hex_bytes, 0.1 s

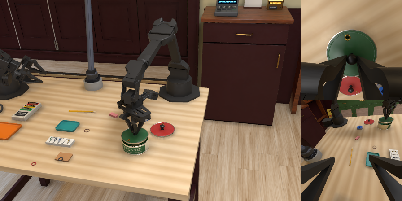R -498 525 1179, 80 60 10, 4 12 -99, 66. L -93 652 934, 0 100 1, -67 0 74, 18. Camera 731, -3 49 87, 100 5 0

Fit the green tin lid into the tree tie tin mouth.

80080080080080080000080080380F800800800C8B
